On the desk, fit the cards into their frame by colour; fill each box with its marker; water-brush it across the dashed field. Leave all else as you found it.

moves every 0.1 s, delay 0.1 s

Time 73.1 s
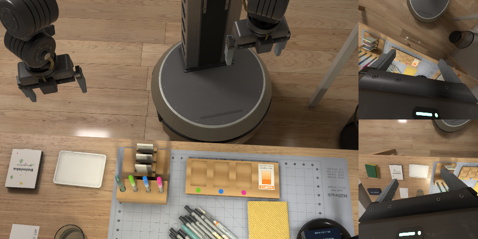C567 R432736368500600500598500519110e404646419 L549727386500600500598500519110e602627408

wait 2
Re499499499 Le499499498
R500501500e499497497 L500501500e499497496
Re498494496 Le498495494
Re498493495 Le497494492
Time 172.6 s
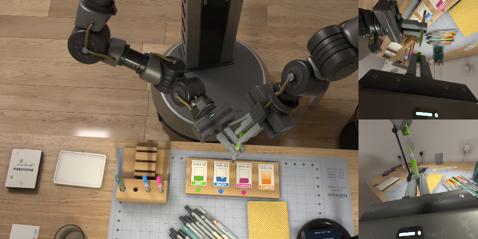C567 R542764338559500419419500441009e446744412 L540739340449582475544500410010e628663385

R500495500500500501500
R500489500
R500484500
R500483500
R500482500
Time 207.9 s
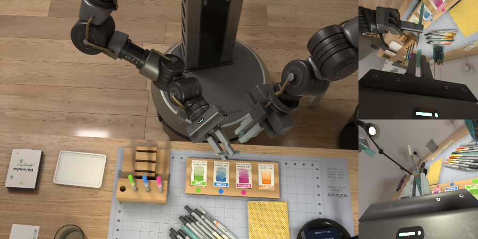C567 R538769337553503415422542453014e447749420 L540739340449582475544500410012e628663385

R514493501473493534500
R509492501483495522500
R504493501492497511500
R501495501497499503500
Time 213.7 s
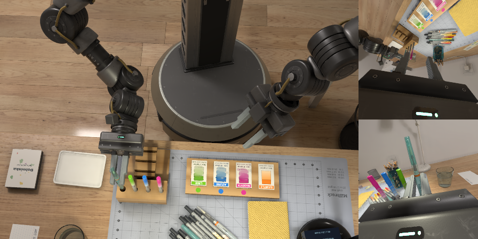C567 R464769320491501400400500509013e429741426 L540739340448582475544500410044e628663385

R501510500
hold
hold
R500500501
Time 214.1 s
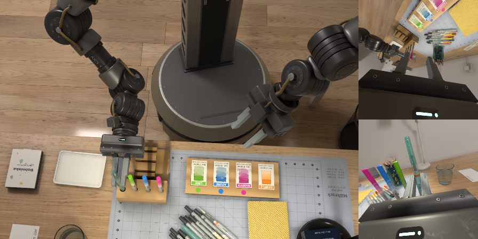C567 R464773320491501400400500509013e431742426 L540739340448582475543500410044e628663385

hold
hold
R500505500
R500511500
R500517500
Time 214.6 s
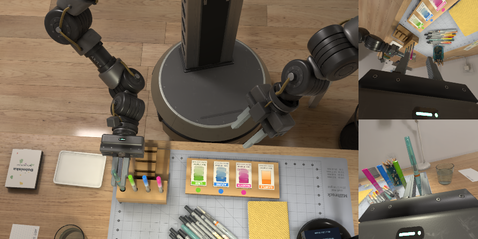C567 R464774320491501400400500509013e432743426 L540739340448582475543500410044e628663385

R501519500
R500518500
R500515500
R500509500
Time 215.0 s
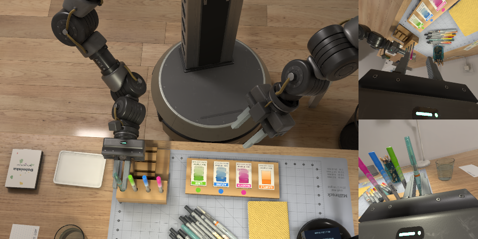C567 R464781320492501400400500508013e437746426 L540739340448582475544500410044e628663385

hold
hold
hold
R500500501500500500519 L500500500500500500536
hold
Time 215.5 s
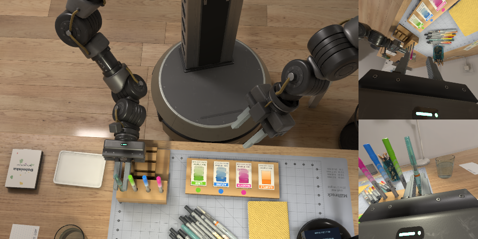C567 R464782320491501400400500509013e437746426 L540739340448582475544500410044e628663385

hold
hold
hold
hold
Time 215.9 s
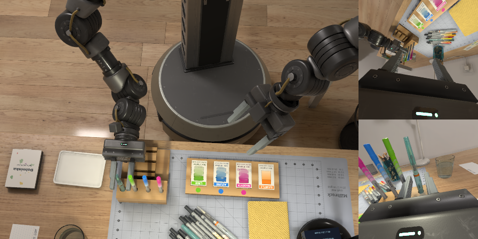C567 R464782321491501400400500509032e437746426 L539739340449582475544500410080e628663385

R501500503 L502500504
R501500510 L506498509
R502498520 L511496517e515495504
R502494530 L516494526e524493507
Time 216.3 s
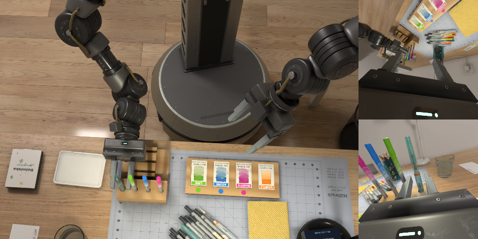C567 R464783322491501400400500509032e437746427 L540739341449582475543500410080e629663385

R502487536 L518493532e528491509
R502478537 L520494534e529494510
R503470535 L519493533e526492510
R502467534e482492523 L519494533e525493511
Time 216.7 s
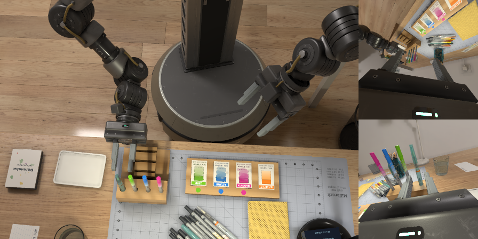C567 R465778334491501400400500509032e431745434 L547736352448582474544499410080e639660388

R502470530e486496525 L516495528
R501475524e492499525 L512496521
R501484515e497501518 L507497512
R500492507
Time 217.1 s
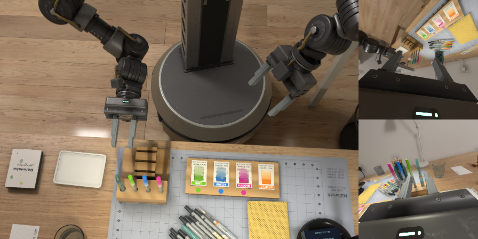C567 R466766347491501400400500509032e425742445 L554734363448582474544499410080e648658392

R500498501
hold
hold
hold
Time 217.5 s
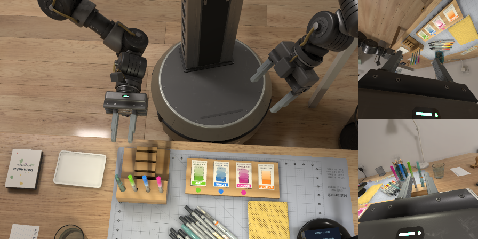C567 R466765348492501400400500508032e424742446 L554734364448582475544500410080e648658392

hold
hold
hold
hold
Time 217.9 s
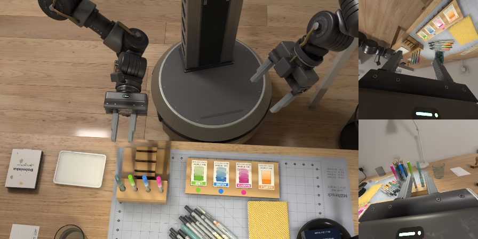C567 R466765348492501400400500508032e425742446 L554734364448582475544500410080e648658392

hold
hold
hold
hold
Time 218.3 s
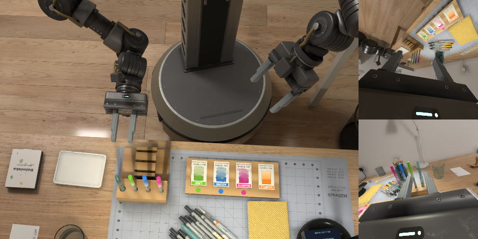C567 R466765348492501400400500508032e425742446 L554734364448582475544500410080e648658392

hold
